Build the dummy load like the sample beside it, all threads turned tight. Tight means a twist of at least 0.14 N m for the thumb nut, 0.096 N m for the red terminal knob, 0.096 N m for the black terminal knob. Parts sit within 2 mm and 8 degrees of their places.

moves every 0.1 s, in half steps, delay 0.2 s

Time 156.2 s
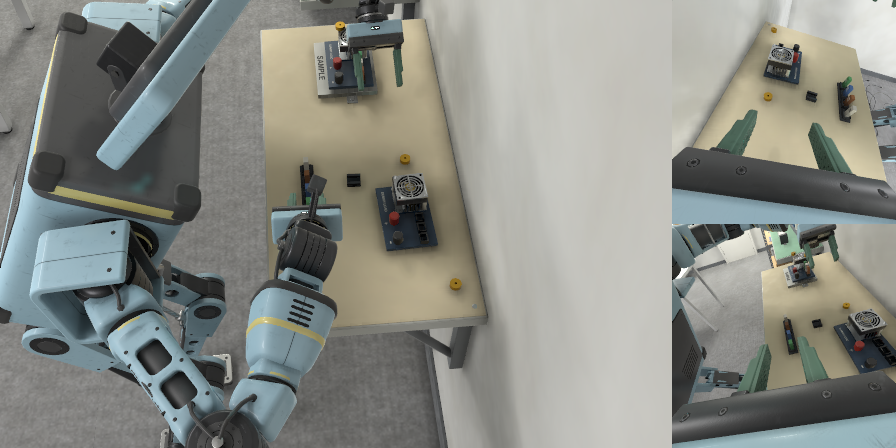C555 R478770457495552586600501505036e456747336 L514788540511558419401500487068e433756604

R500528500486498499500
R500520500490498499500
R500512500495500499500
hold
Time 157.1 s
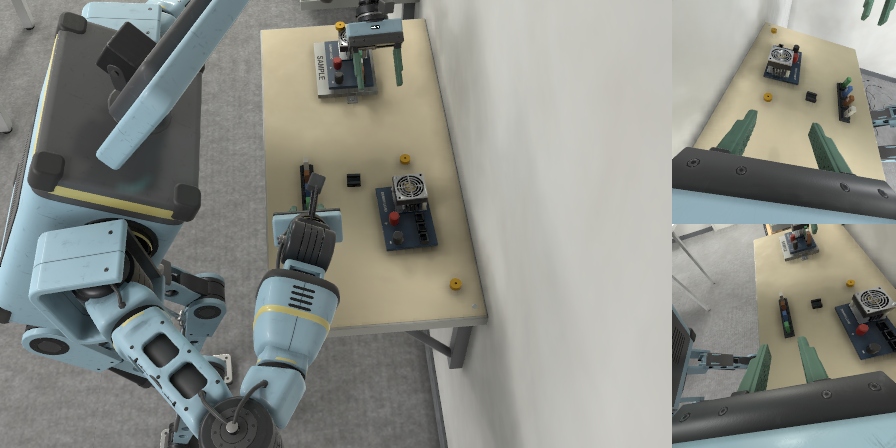C555 R478778457495563578600500507036e460745340 L513787540511558419401500487068e433756604

R497530539
R497538548
R497542552
R495538549
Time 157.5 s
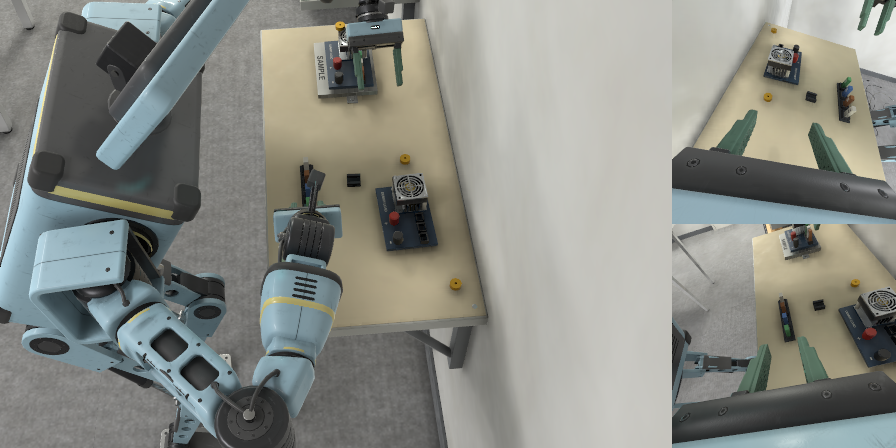C555 R477783463494563578600500507036e466746345 L513787540511558419401500487068e433756604

R496530541
R497520532
R498514522
R500508512
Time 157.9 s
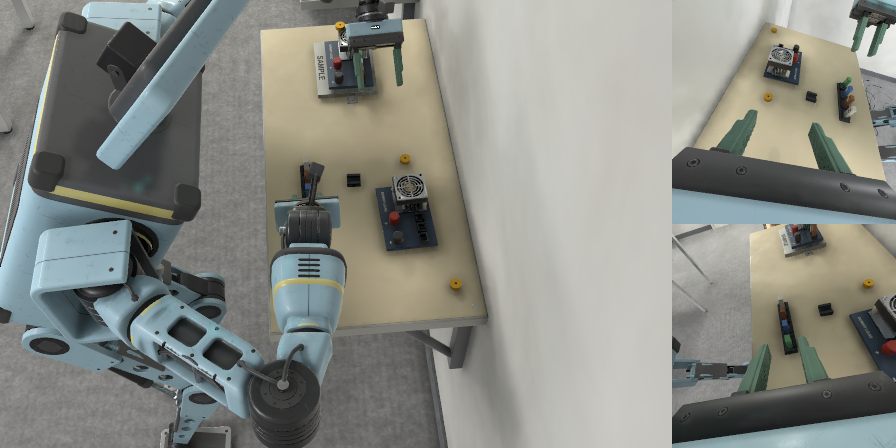C555 R476791474494563578600500507036e474748354 L513787540511558419401500487068e433756604

hold
hold
hold
R499512507500500500492
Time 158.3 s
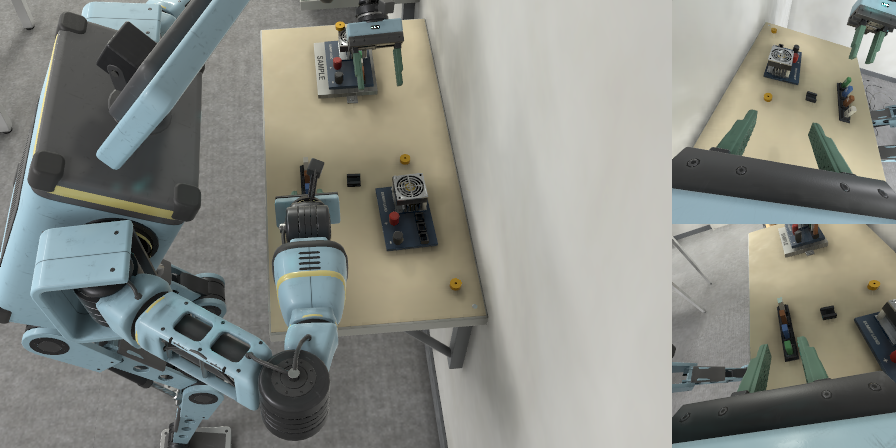C555 R476793477495563578600500507036e476749358 L513787540511558419401500487068e433756604

R499524514
R500534521
R501536522
R500536521
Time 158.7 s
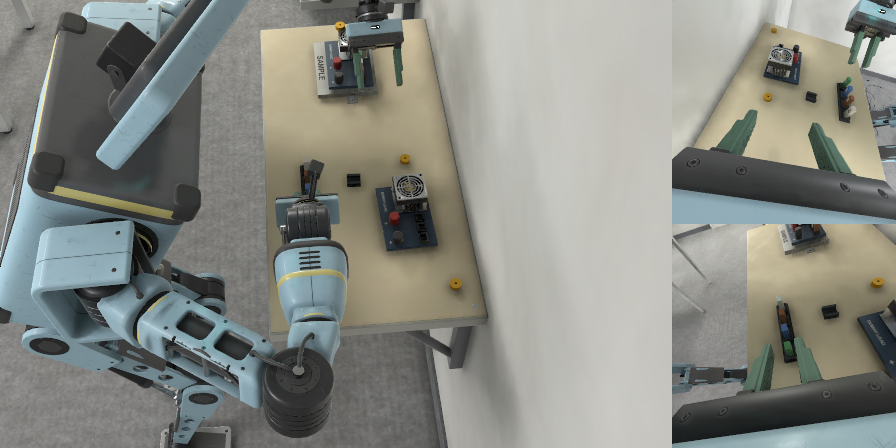C555 R476798480494563578600500507028e478752361 L513787540511558419401500487068e433756604

R500534516
R500526512
R499518507
hold
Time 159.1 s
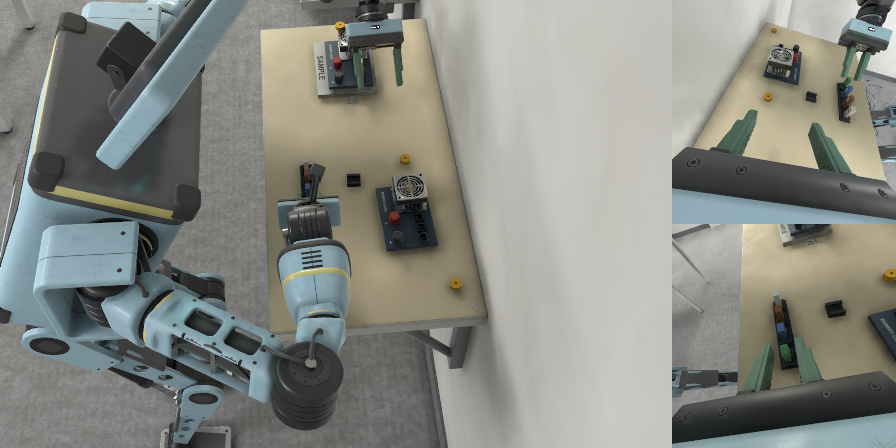C555 R476805483494563578600500507028e480756364 L513787540511558419401500487068e433756604

hold
hold
R500500500500500500472
hold
hold
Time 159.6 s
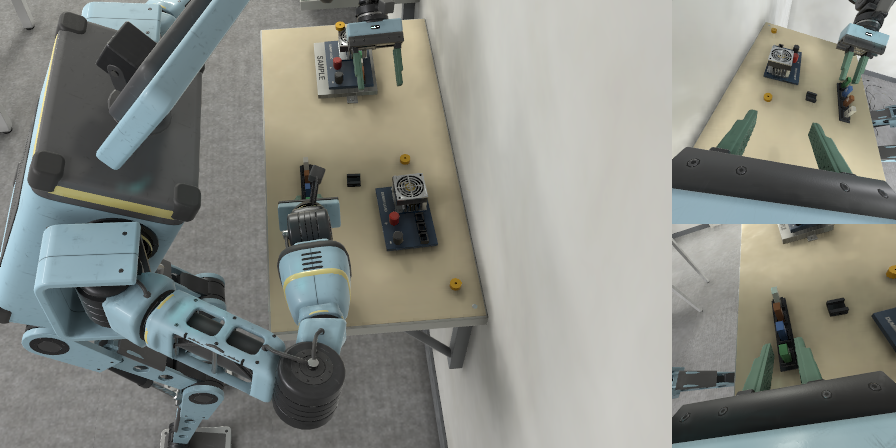C555 R476806484495563578600500507028e480758365 L513787540511558419401500487068e433756604

hold
hold
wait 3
R500486500e501482502
R500470500
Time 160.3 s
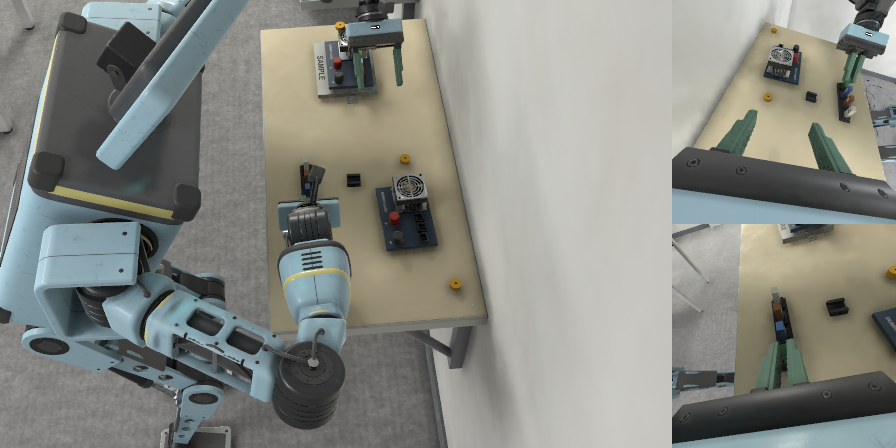C555 R476806484495563578600500507009e480758365 L513787540511558419401500487068e433756604

R505456501
R514446501
R531434501
R547426501500498500500
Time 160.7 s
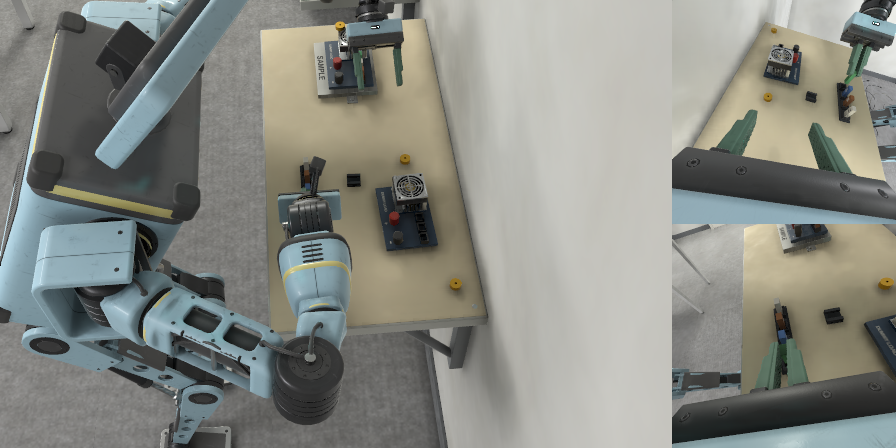C555 R477799484495563578600500507009e481753365 L513787540511558419401500487068e433756604

R559426499
R570430497500498500500
R578440495500498500500
R584454494500498500500
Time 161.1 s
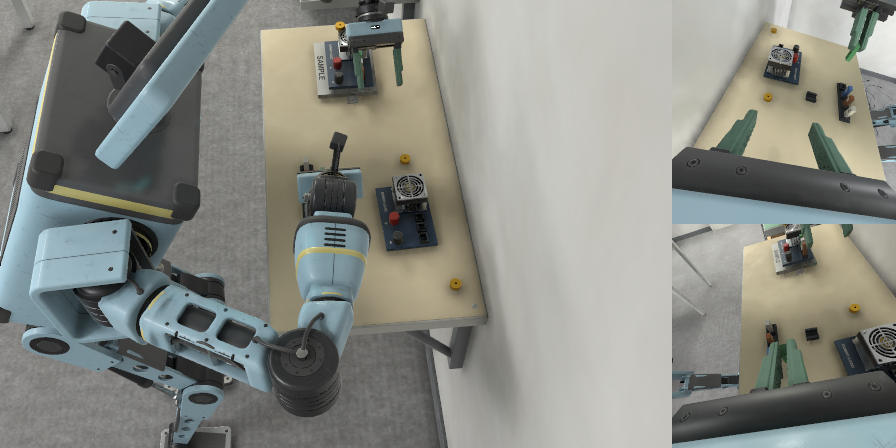C555 R488783484494563577600500508009e480746365 L513787540511558419401500487068e433756604

R591472490e509504520
R593490486500498500500e510508522
R590516484
R582542483
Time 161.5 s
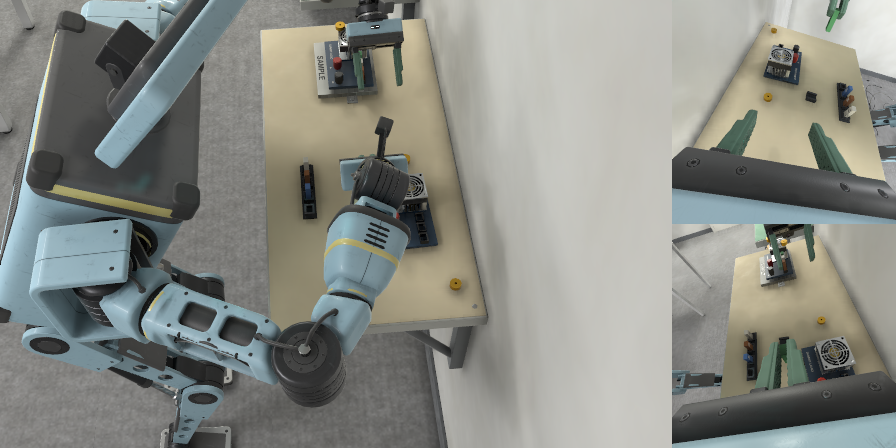C555 R507774482492563577600500510009e482746368 L513787540511558419401500487068e433756604

R565560484501500497500 L500498500
R542574485501498497500
R523572487
R508562491500500500500
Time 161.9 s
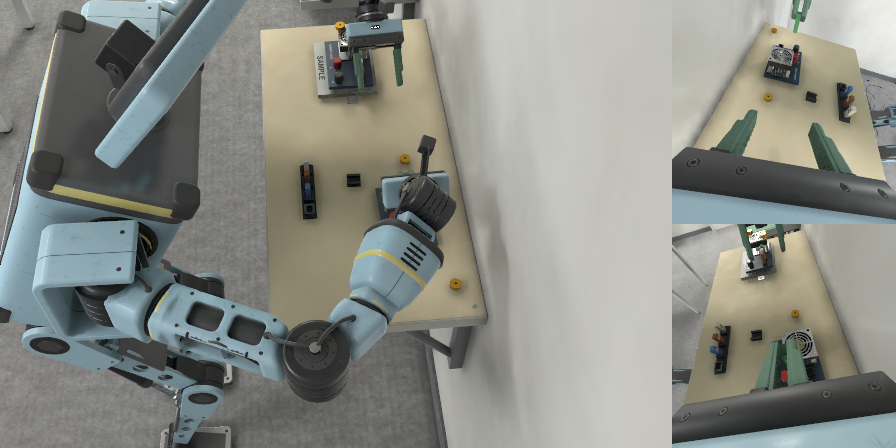C555 R523784478491563577599500511009e484753372 L514787540511558419401500487068e433756604

R501548493
R497534495
R496518498
hold
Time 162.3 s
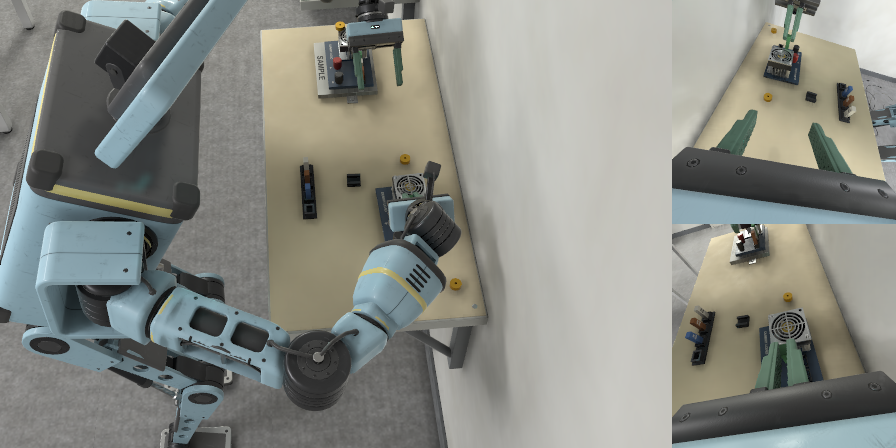C555 R525797476491563577599500512009e483761372 L513787540511558419401500487068e433756604

hold
hold
R507502501
R512504500
R514504501
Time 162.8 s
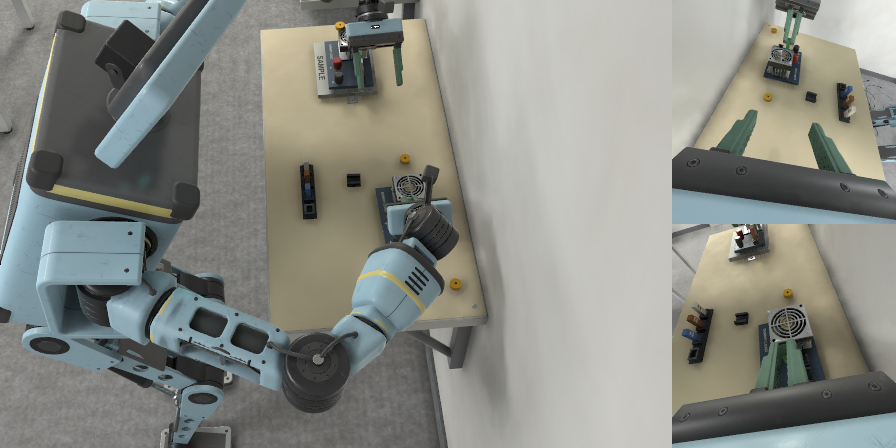C555 R525798476491563577599500512009e483763372 L513787540511558419401500487068e432756604

R517504502
R515506503
R513508502
R510506501
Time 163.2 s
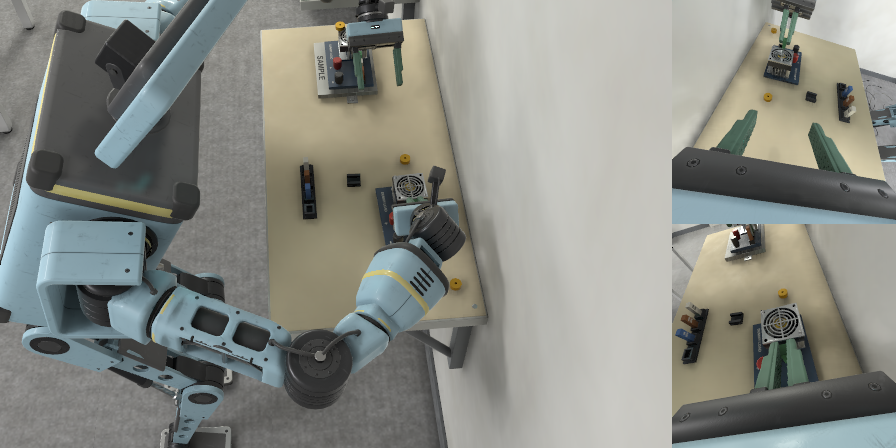C555 R528799476491563577599500512009e483763374 L513787540511558419401500487068e433756604

R507506501
R503506501
R500508500
R500512500
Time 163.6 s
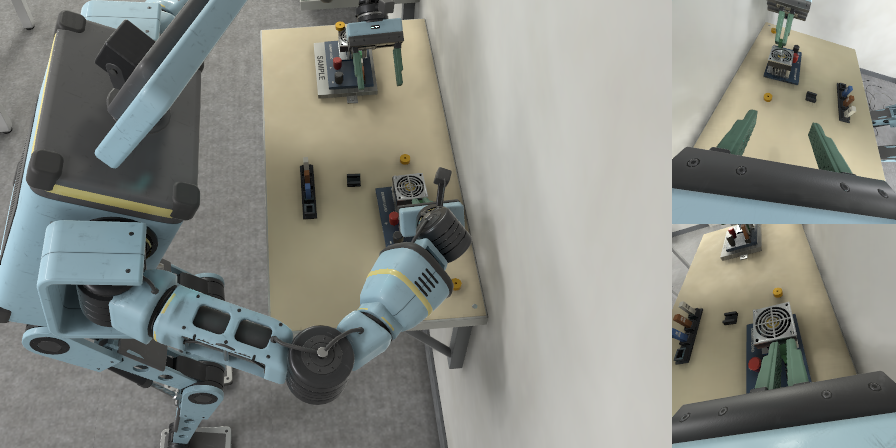C555 R530801476491563577599500512009e484764376 L513787540511558419401500487068e433756604

R500514500
hold
hold
hold
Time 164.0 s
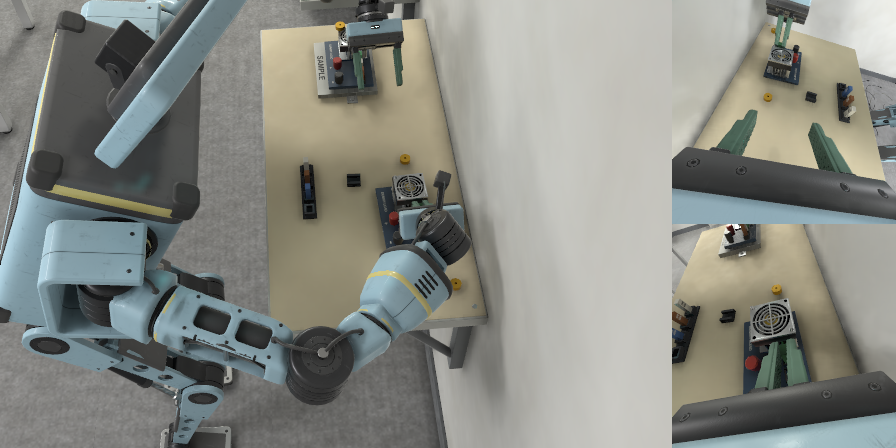C555 R530803476491563577599500512009e484766376 L513787540511558419401500487068e433756604

R500504500
R502508499
R500508500
R500504500500498500510
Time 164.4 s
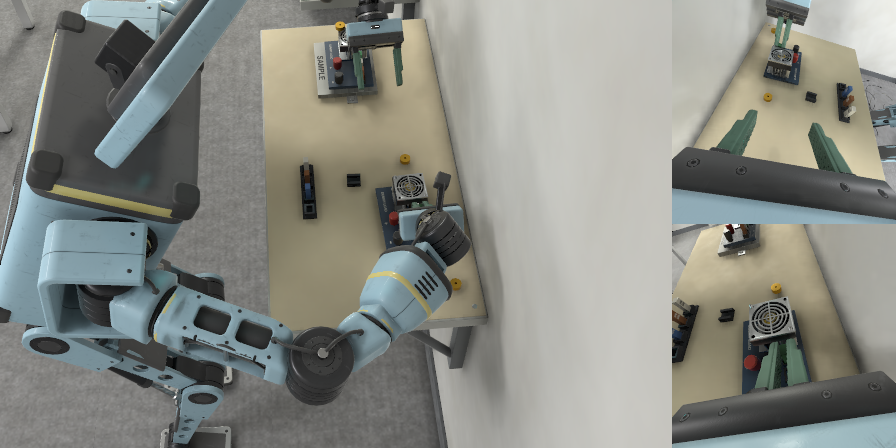C555 R530804476491563577599500511009e484766376 L513787540511558419401500487068e433756604

R500502500500498500508
R500500500500500500500
hold
hold
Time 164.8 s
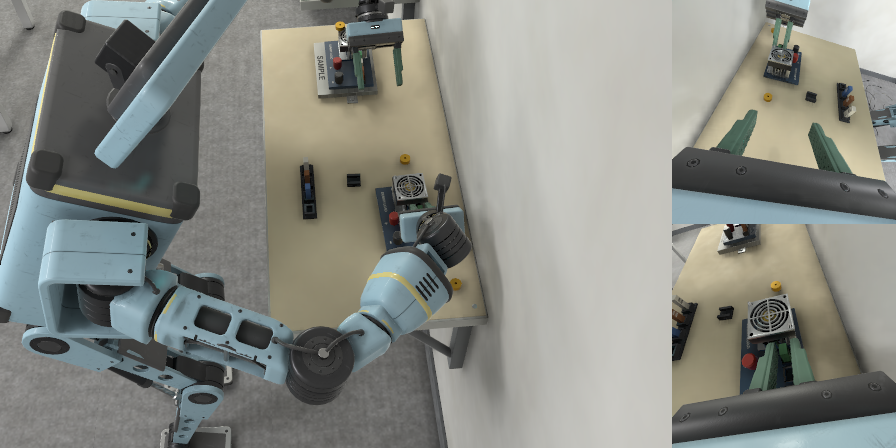C555 R530805476491563577599500512017e484767376 L513787540511558419401500487068e433756604

hold
R501488493
R500472488
R502456483e499470482
R493450483
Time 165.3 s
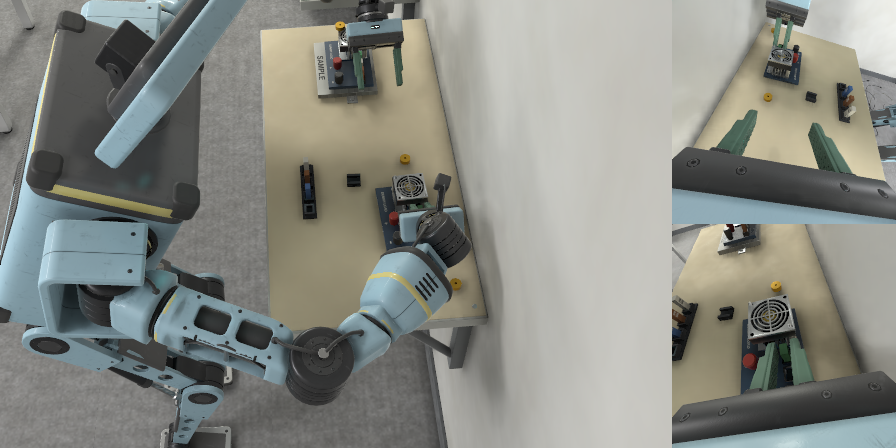C555 R530804476491563577599500512017e484766376 L513787540511558419401500487068e433756604

R464456502
R434468526503502501519
R417482540
R413490545503502501500
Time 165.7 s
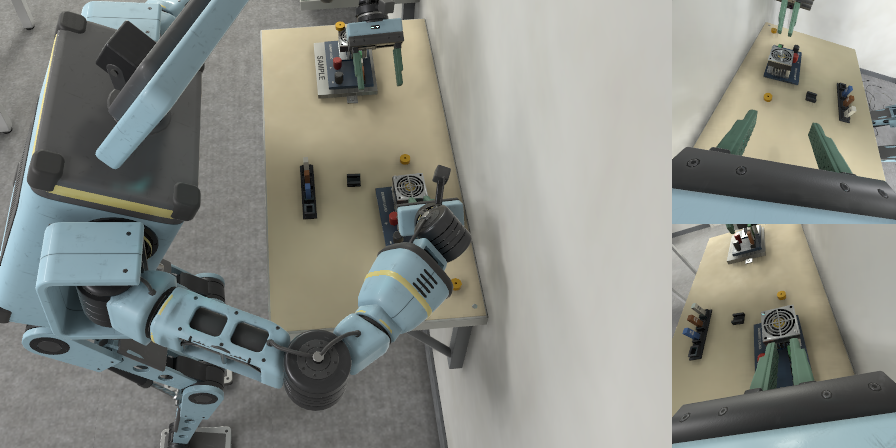C555 R527794474491563577599500512017e483760371 L513787540511558419401500487068e433756604

R414496547503502501500
R415500549503502501500
R413502549504502500500e508474514
R413502549
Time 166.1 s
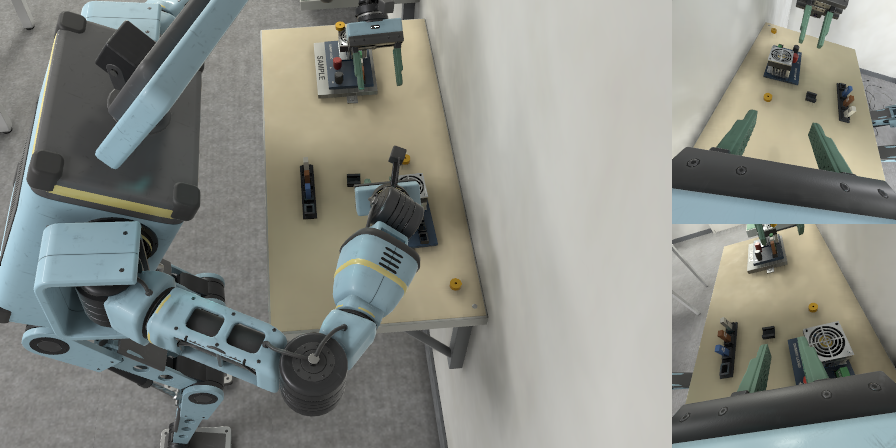C555 R508791483492561579600499510036e482757369 L513787540511558419401500487068e433756604

R415504549503500501500
R420504546504502502500
R431506537
R443506530503502501500
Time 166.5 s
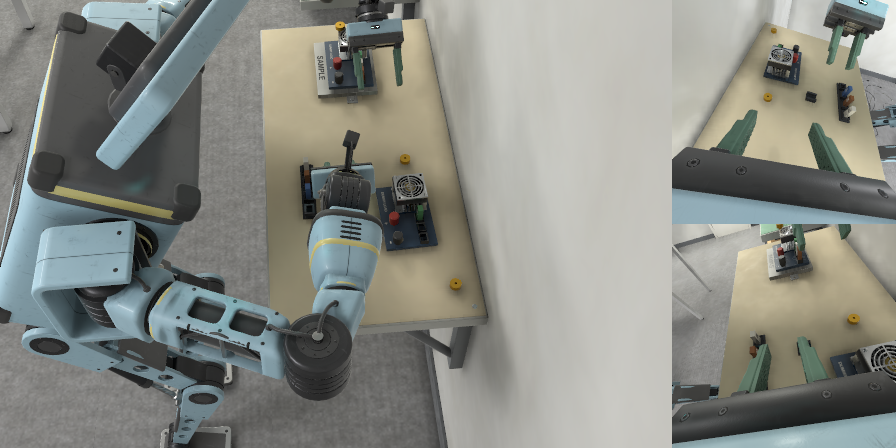C555 R489792494493559580600499509036e484751374 L513787540511558419401500487068e433756604

R458504524
R472504516
R486502508
hold
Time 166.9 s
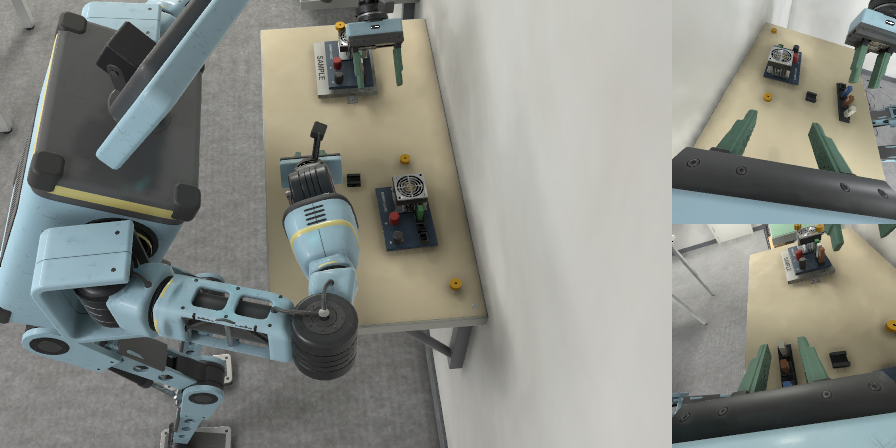C555 R476793502494558582600499508036e487750380 L513787540511558419401500487068e433756604

hold
hold
R499512507500500500492
R500526516
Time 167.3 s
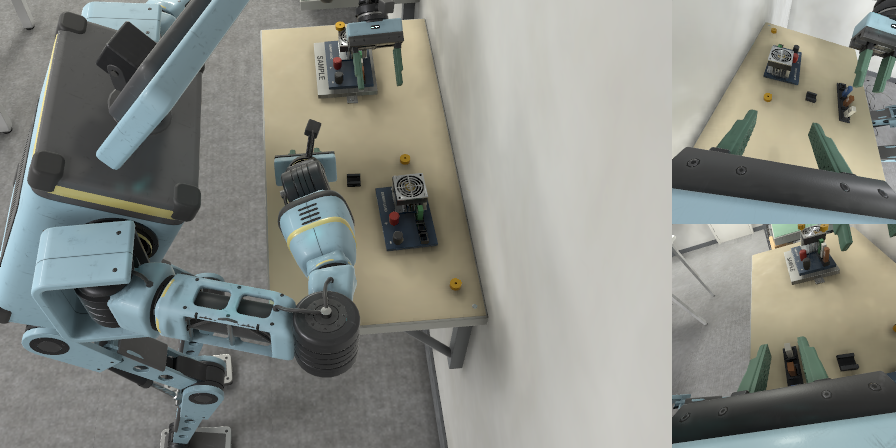C555 R475793503494558582600500508036e487751382 L513787540511558419401500487068e433756604

R498536522e505522525
R498538522
R497536520
R498534517
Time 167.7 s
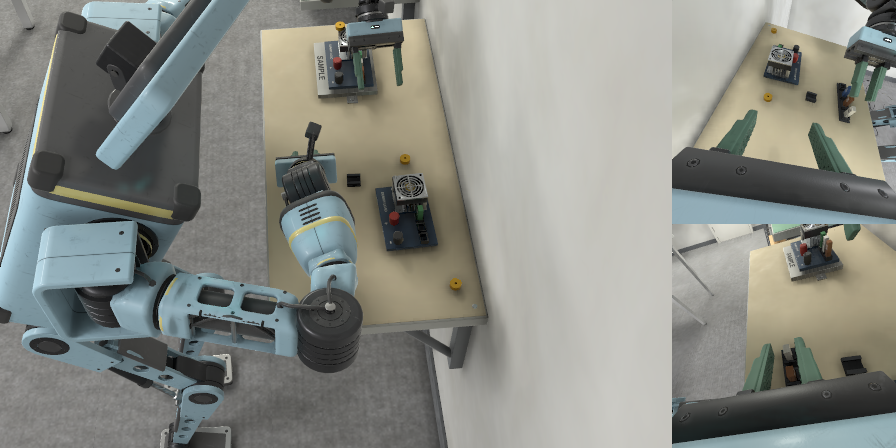C555 R474799506494558581600500508028e488754385 L513787540511558419401500487068e433756604

R500526512
R499518507
hold
R500502500
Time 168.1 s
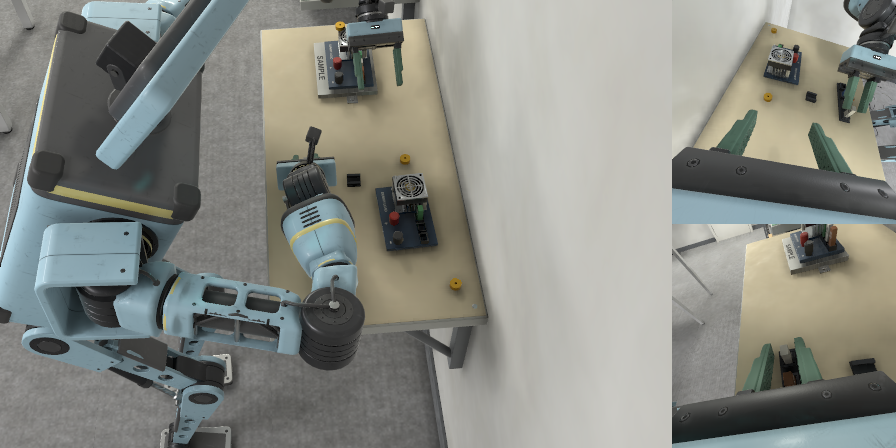C555 R474806509494558582600500508028e488761389 L513787540511558419401500487068e433756604

hold
R500500500500500500472
hold
hold
hold
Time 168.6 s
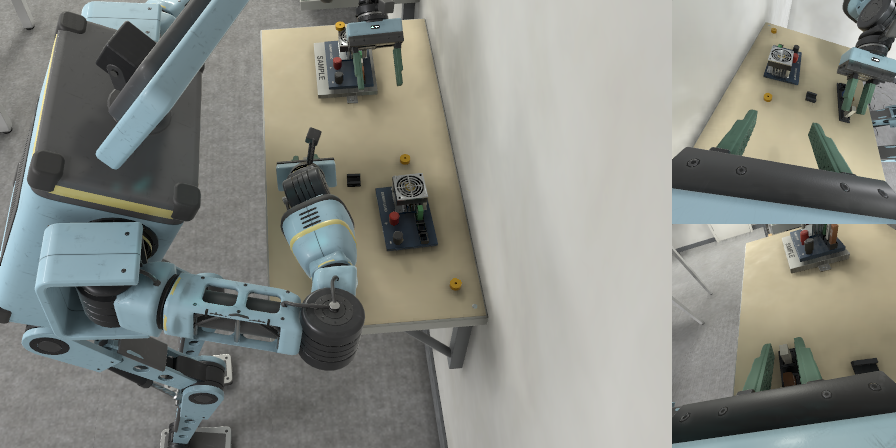C555 R474806510494558582600500508021e488762389 L513787540511558419401500487068e433756604

hold
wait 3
R500484500
R500466500
R502448499e503454498
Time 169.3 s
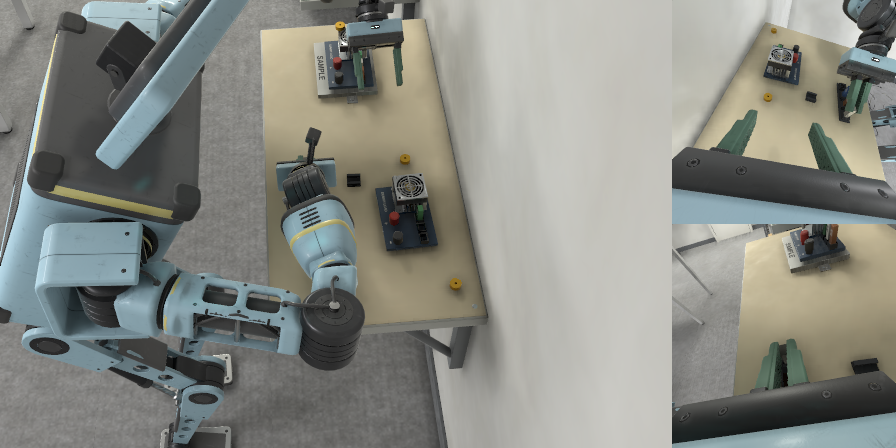C555 R474806510494558582600500508009e488762389 L513787540511558419401500487068e433756604

R500432500e503442501
R500416500e501436497
R497408499e497434499
R486402496e494434494
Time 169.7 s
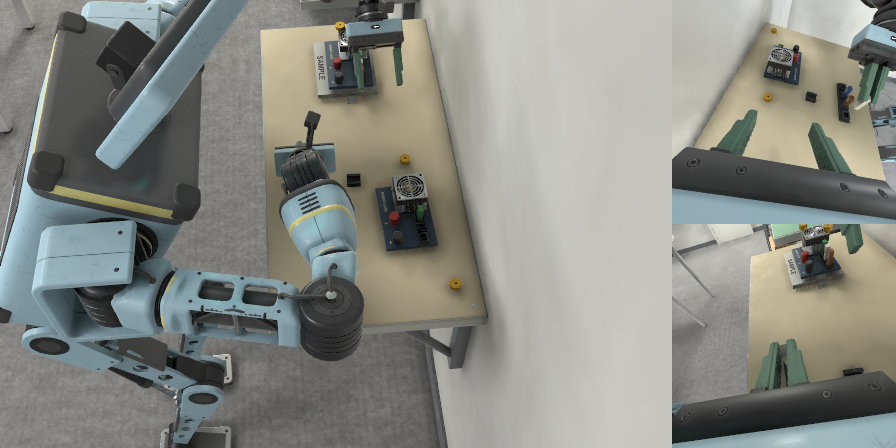C555 R474793510494558582600500508009e488753389 L513787540511558419401500487068e433756604

R478404490e491438492
R488410475e487448473
R508420458e482462453 Le500494500
R539450443
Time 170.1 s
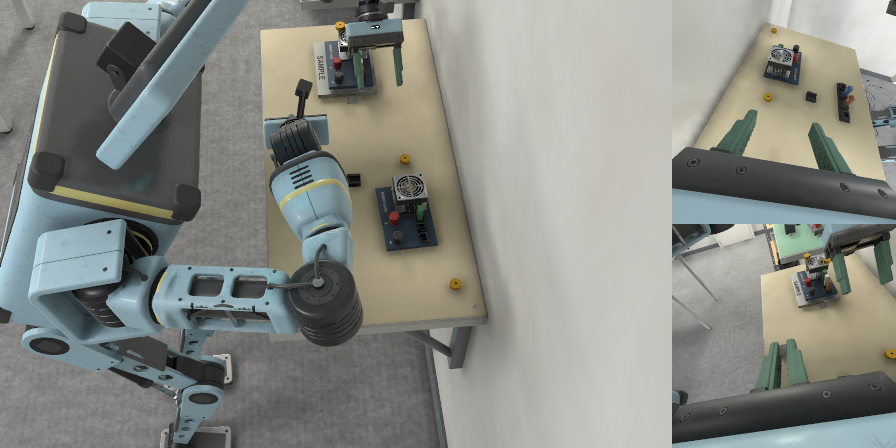C555 R471772508494558581600500508009e487739387 L513787540511558419401500487068e433756604

R563484437500498500500
R578508439
R581526445500498500500
R581538449500498500500
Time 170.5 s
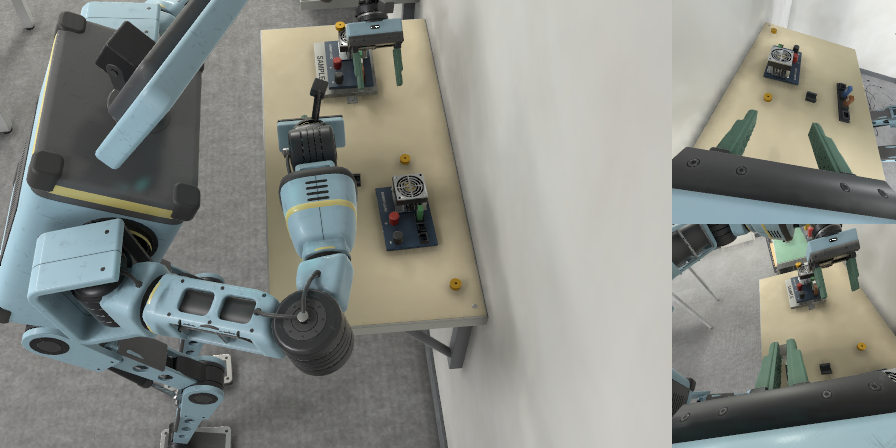C555 R481763495494558582600499508009e483737375 L513787540511558419401500487068e433755604

R579544453500498500500
R579548457500498500500
R578554460500498500500
R576556464500498500500
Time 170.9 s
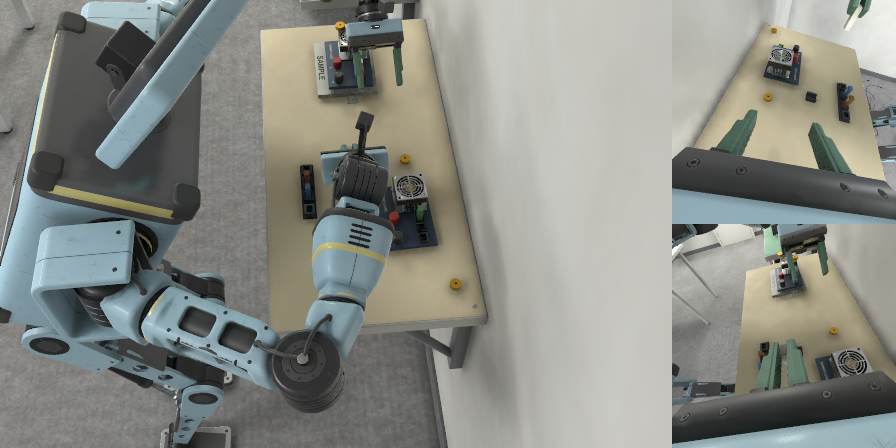C555 R499772484492557582600500510009e481749366 L513787540511558419401500487068e433755604

R575560466499498498500e499534503
R574560469
R570560474
R560554480500500500500
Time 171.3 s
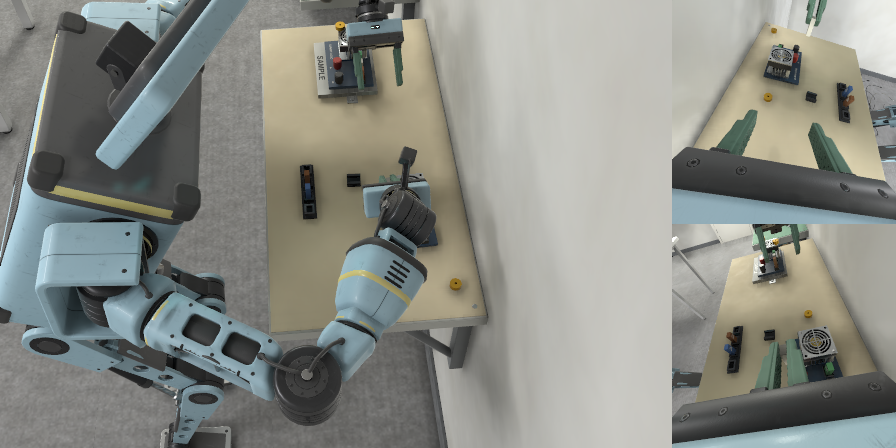C555 R516784476491558581599500512009e480759365 L513787540511558419401500487068e433755604

R550548483
R537538488
R526528492
R514512497
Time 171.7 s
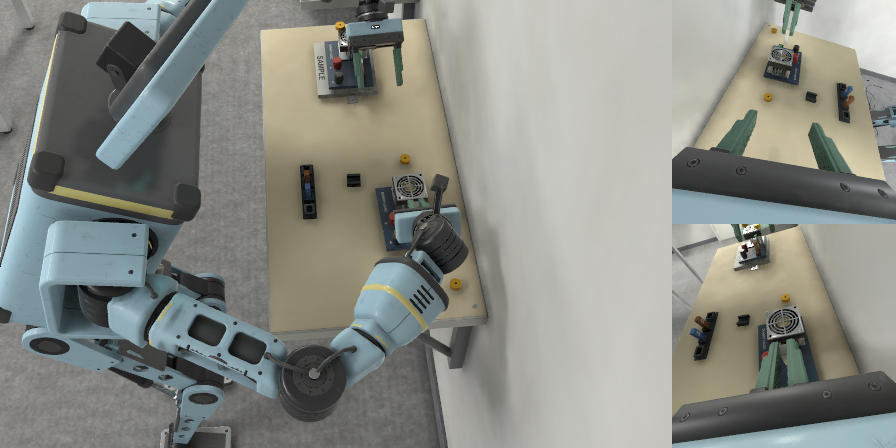C555 R528796471490558581599500512009e481766369 L513787540511558419401500487068e433755604

R504504500
hold
hold
R500504500
R500508500
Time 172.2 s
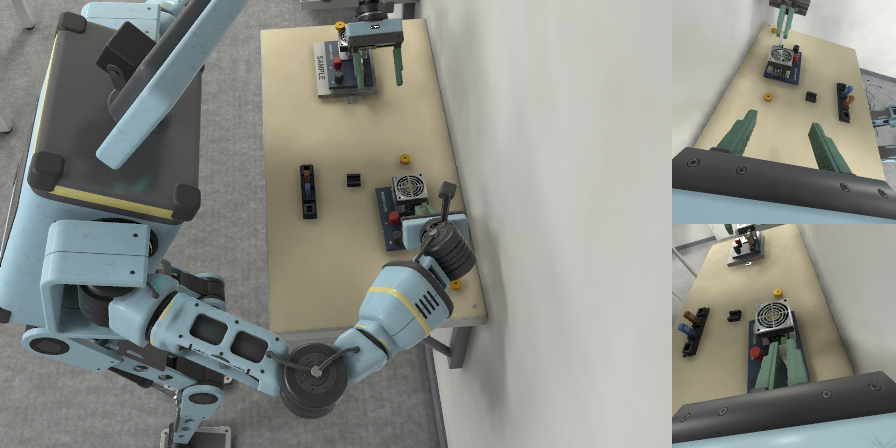C555 R531798470491558581599500512009e482768371 L513787540511558419401500487068e433755604

R500510500
R500510500
R500510500
R500510500
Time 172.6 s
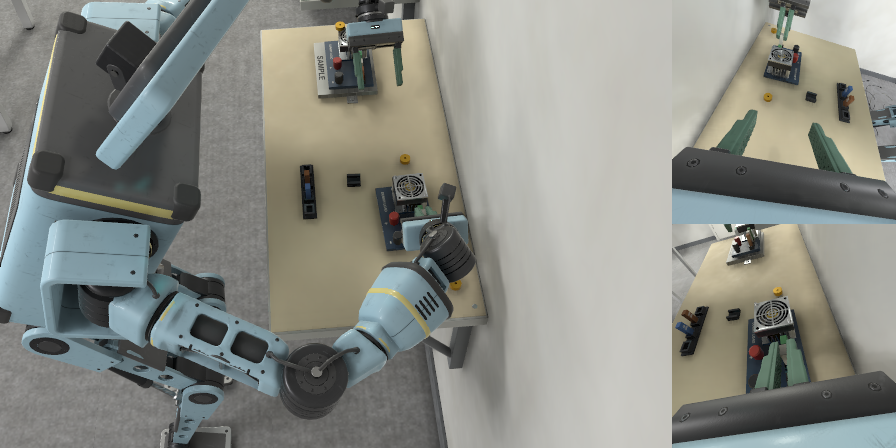C555 R531800470491558581599500512009e481769371 L513787540511558419401500487068e433756604

R500512500
R500512500
R500508500
hold
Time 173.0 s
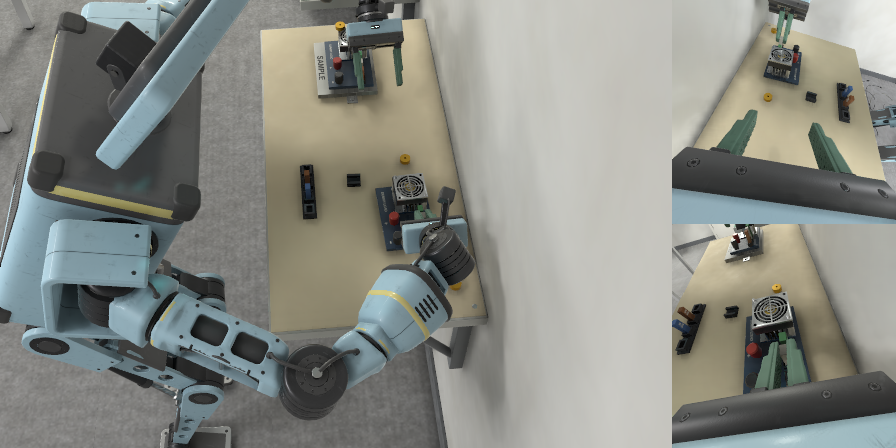C555 R531802470491558581599500512009e481770371 L513787540511558419401500487068e433756604

hold
R500500500
hold
R500504500
R500506500
R500506500
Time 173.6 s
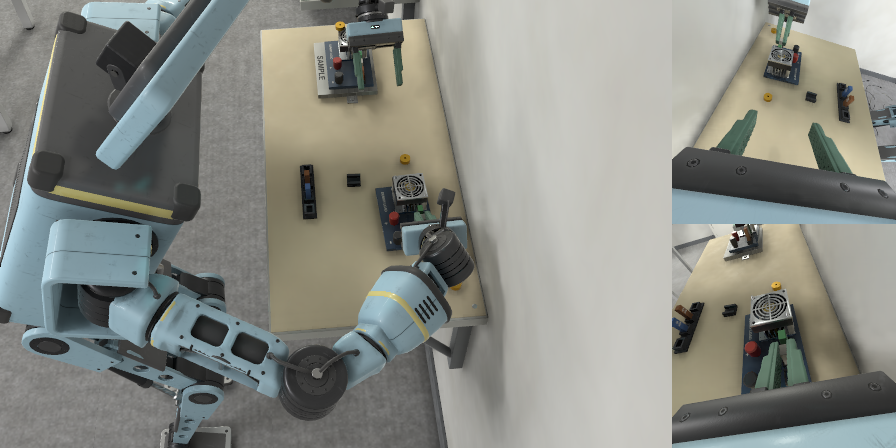C555 R531803471491558581599500512009e481770371 L513787540511558419401500487068e433756604

R500504500499500498510
R500502500499500498508
hold
hold
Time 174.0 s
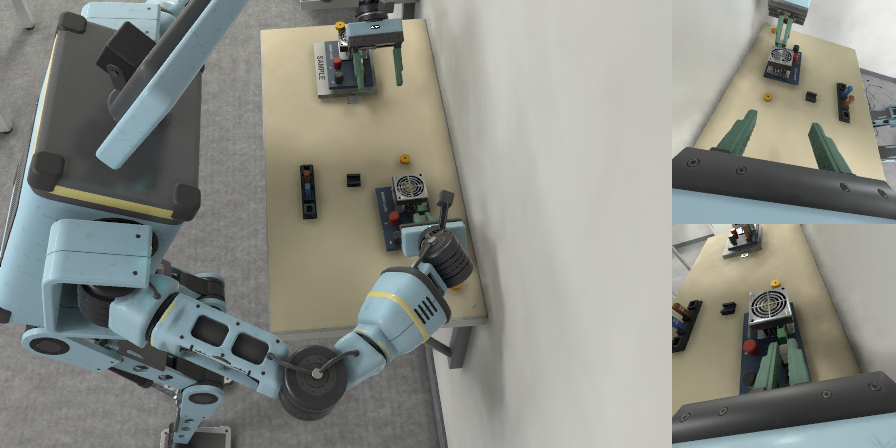C555 R531805471491558581599499512018e481771371 L513787540511558419401500487068e433756604

hold
hold
R501488495
R502474487
R502458483
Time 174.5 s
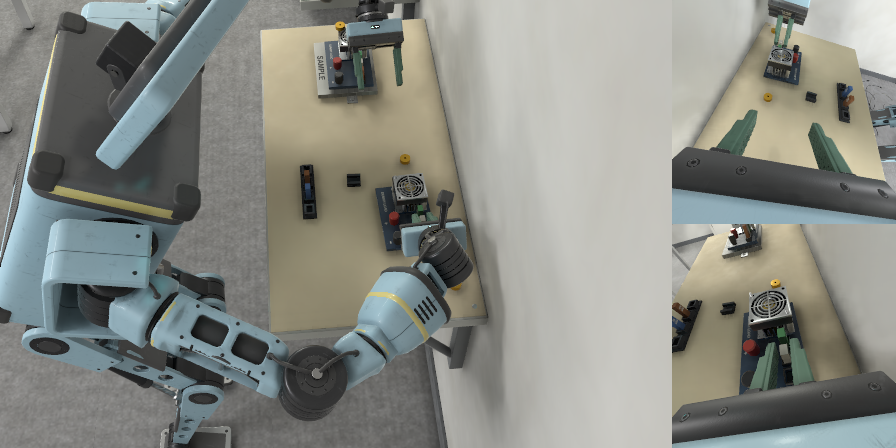C555 R531804470491558581599499512017e481771371 L513787540511558419401500487068e433756604

R493448483
R464454502
R434470521501500502519e491476473
R417482536e492480477
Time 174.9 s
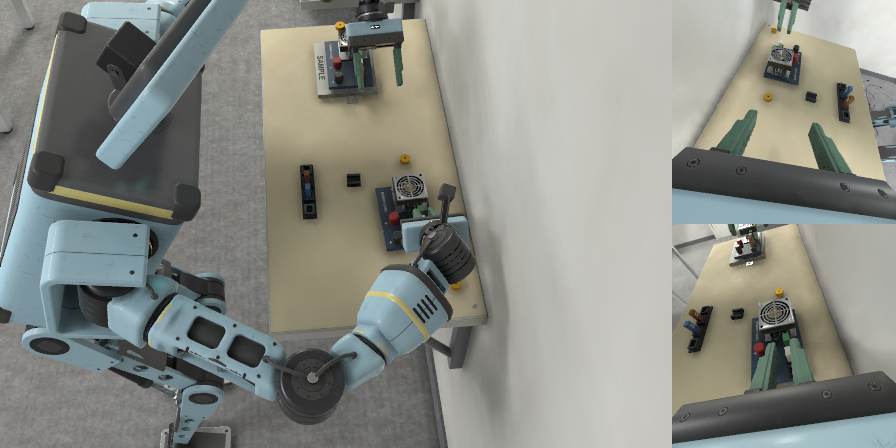C555 R530795467491558581599499511017e481767368 L513787540511558419401500487068e433756604

R413490541500502500500
R412496543
R413500545500502500500
R413502545
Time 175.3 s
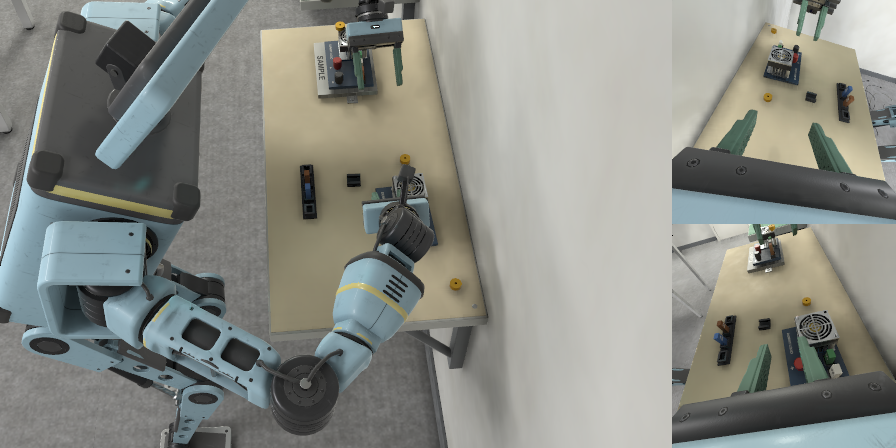C555 R511791475492558581599499510036e479763363 L513787540511558419401500487068e433755604

R413502545501502502500
R415504544
R420506541e515476526
R431506537500502500500e515482531
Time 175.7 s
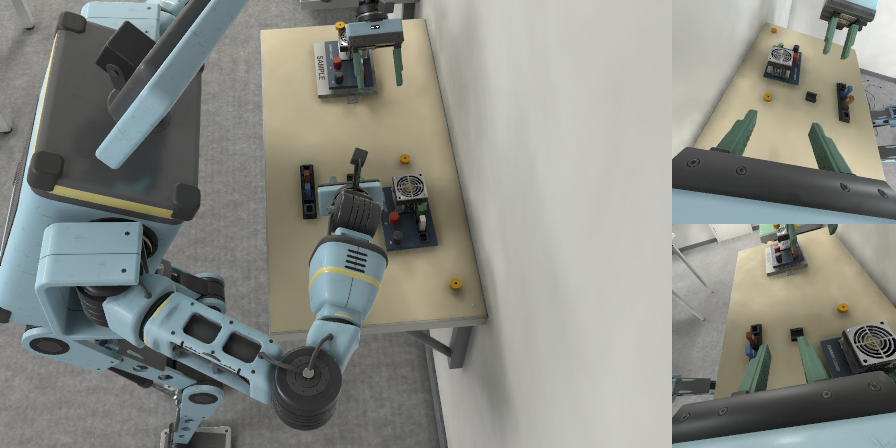C555 R492792485493558581600499509036e480759364 L513787540511558419401500487068e433755604

R445506529e512496525
R458506519e509502520
R471504514
R486500508
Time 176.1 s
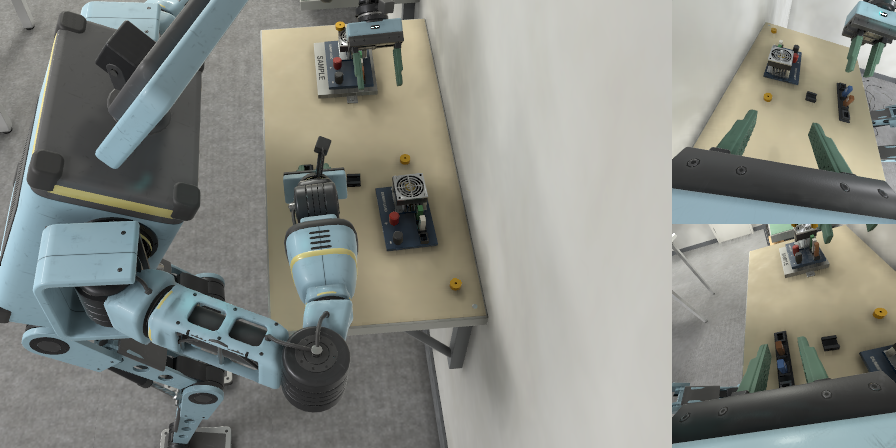C555 R478793493494558582600499508036e483756370 L513787540511558419401500487068e433755604

R497500502
hold
hold
R499512507500500500492
R499526514
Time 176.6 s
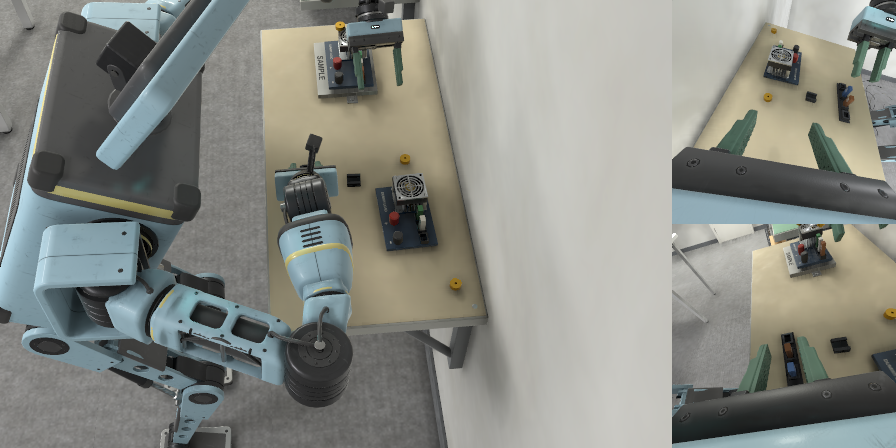C555 R475793494494557582600499508036e484757372 L513787540511558419401500487068e433756604

R500534521
R500536521
R497536520
R498534517
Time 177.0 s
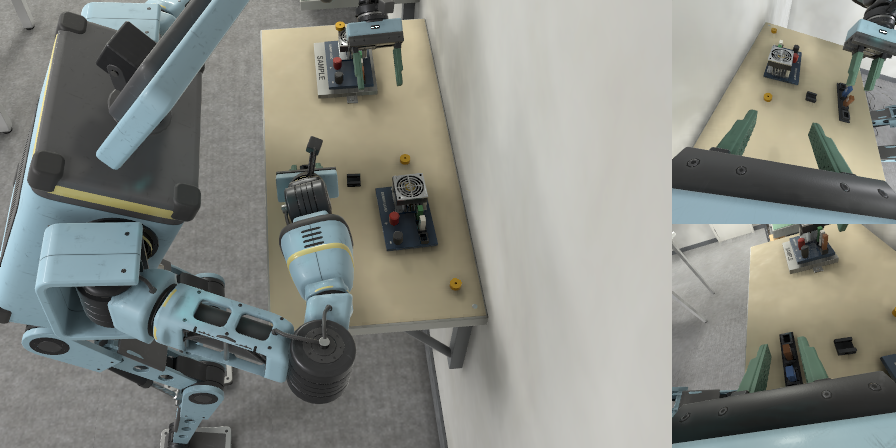C555 R475799498494557582600499508036e484760375 L513787540511558419401500487068e433756604

R500526512e501514513
R501518506e500506509
R499508503
hold
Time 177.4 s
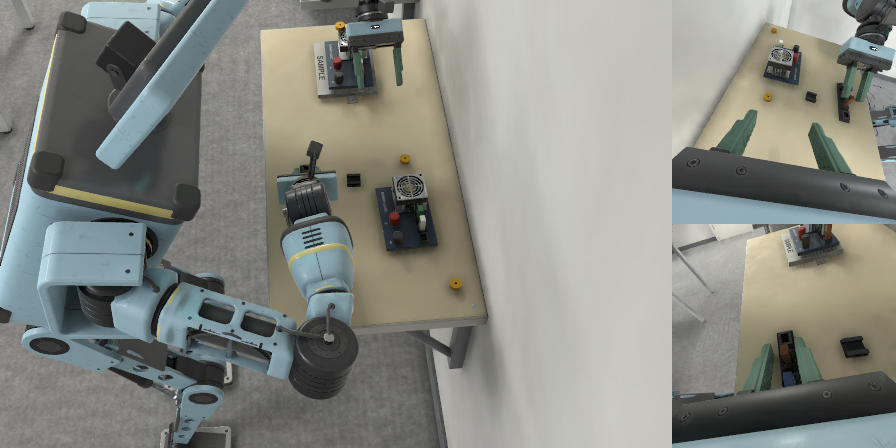C555 R475806501494558582600499508028e485766379 L513787540511558419401500487068e433755604

hold
R500500500500500500472
hold
hold
hold
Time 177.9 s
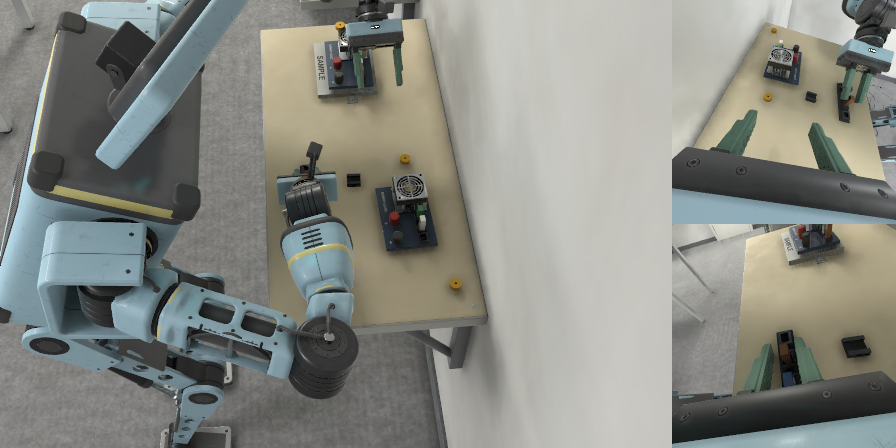C555 R475806501494557582600499508024e485766380 L513787540511558419401500487068e433755604

hold
hold
R500486500
R502468499
R503450498
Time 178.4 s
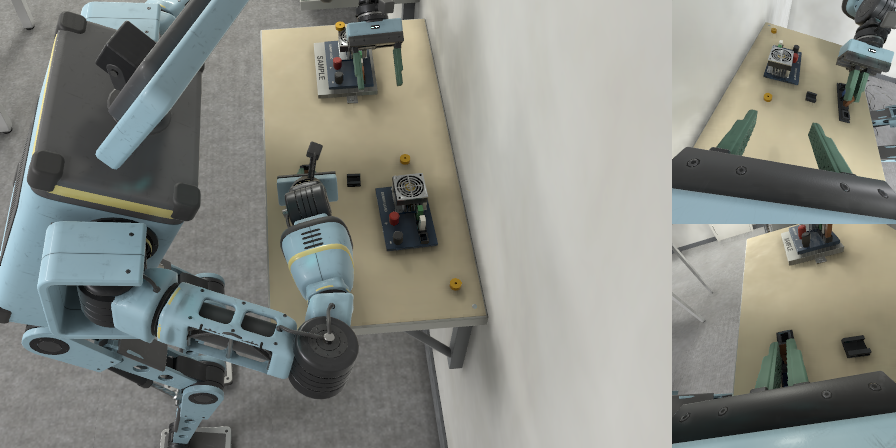C555 R475806501494557582600499508009e485766380 L513787540511558419401500487068e433755604

R510438494
R531438478
R554442462
R573458449500498500500
